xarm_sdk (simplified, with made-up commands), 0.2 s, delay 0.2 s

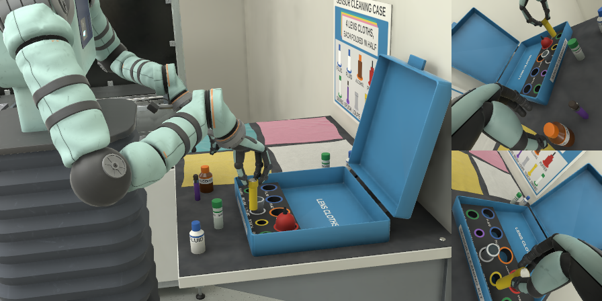R 380 -121 134, 0 -1 -100, 91 41 0, 14, tips 13 25 105, 17 51 105, 3 53 106. L 297 149 118, 0 0 -100, -86 52 0, 41, tips 13 -13 105, 18 -66 106, 3 -67 106. Base. Camera 225 -1177 591, 9 94 -34, 99 -12 -7
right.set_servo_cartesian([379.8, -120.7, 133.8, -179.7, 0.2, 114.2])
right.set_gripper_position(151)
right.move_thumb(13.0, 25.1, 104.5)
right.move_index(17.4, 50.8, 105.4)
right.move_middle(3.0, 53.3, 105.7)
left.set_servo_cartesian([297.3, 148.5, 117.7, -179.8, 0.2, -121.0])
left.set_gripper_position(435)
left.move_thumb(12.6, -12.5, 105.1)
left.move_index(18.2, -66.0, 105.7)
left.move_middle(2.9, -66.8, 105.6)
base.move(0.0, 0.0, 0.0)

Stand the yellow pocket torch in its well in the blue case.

right.set_servo_cartesian([396.9, -109.8, 107.1, -180.1, 0.2, 114.2])
right.set_gripper_position(1)
right.move_thumb(13.9, 36.7, 101.4)
right.move_index(16.9, 44.6, 103.1)
right.move_middle(3.5, 49.2, 103.4)
left.set_servo_cartesian([297.4, 148.7, 117.6, -179.7, 0.2, -121.1])
left.set_gripper_position(432)
left.move_thumb(12.7, -11.8, 105.1)
left.move_index(18.1, -66.0, 105.7)
left.move_middle(3.0, -66.1, 105.5)
base.move(0.1, 0.0, 0.0)
